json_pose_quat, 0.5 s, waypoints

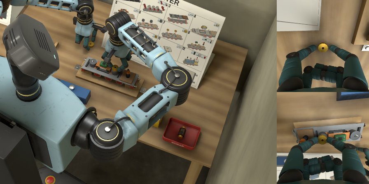R 465 -25 92, 0 0 -100, -10 99 0, 18, tips 18 -18 132, 19 16 131, -19 -19 81, -19 12 104. L 533 163 16, 0 0 -100, -98 -18 0, 32, tips 19 24 131, 19 -24 131, -19 19 81, -19 -12 104. Base. Camera -388 -540 1459, 48 24 -84, 52 -85 6
{"right": {"position": [0.465, -0.025, 0.092], "rotation": [0.001, 0.051, -0.999, -0.002], "gripper": 0.018, "thumb": [0.018, -0.018, 0.132], "index": [0.019, 0.016, 0.131], "middle": [-0.019, -0.019, 0.081], "ring": [-0.019, 0.012, 0.104]}, "left": {"position": [0.533, 0.163, 0.016], "rotation": [0.001, -0.767, 0.642, 0.000], "gripper": 0.032, "thumb": [0.019, 0.024, 0.131], "index": [0.019, -0.024, 0.131], "middle": [-0.019, 0.019, 0.081], "ring": [-0.019, -0.012, 0.104]}, "base": [0.000, 0.000, 0.000]}

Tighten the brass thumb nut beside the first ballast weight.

{"right": {"position": [0.454, -0.044, 0.093], "rotation": [0.000, -0.547, -0.837, -0.001], "gripper": 0.004, "thumb": [0.018, -0.015, 0.131], "index": [0.019, 0.009, 0.132], "middle": [-0.019, -0.021, 0.084], "ring": [-0.019, 0.021, 0.091]}, "left": {"index": [0.019, -0.024, 0.132], "middle": [-0.019, 0.021, 0.085], "ring": [-0.019, -0.021, 0.091]}}
